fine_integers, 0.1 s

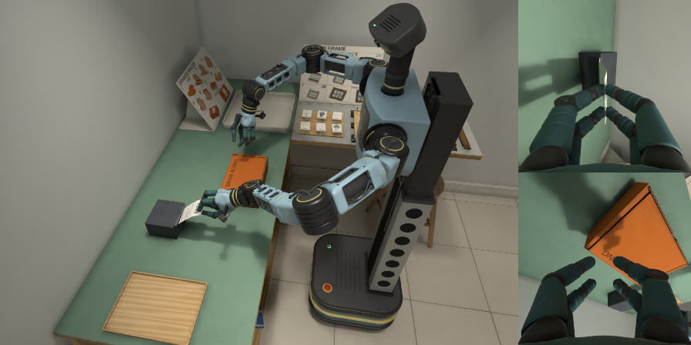R 573 -96 160, 24 25 -94, -72 70 0, 24, tips 19 -20 131, 19 20 131, -19 20 131, -19 -20 131. L 630 258 138, 88 -2 -47, 47 -1 88, 0, tips 19 7 130, 19 -5 130, -19 -4 130, -19 7 130. Base. Camera 271 984 1027, 15 -71 -68, -98 -18 -3
57257,-9627,15996,-10930,25946,1944,2355,1859,-2007,13112,1857,1968,13125,-1857,2024,13095,-1857,-2048,13120,62952,25755,13782,15725,15446,9256,0,1860,660,13017,1857,-496,13050,-1857,-410,13023,-1857,731,13028,0,0,0

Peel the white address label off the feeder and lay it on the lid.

57242,-9640,16006,-10920,25939,1930,2415,1859,-2039,13115,1857,1977,13120,-1857,2033,13090,-1857,-2060,13120,62718,25682,14236,15727,15429,9238,0,1850,-263,12592,1857,907,12271,-1857,1019,12205,-1857,-744,12264,9,7,-1
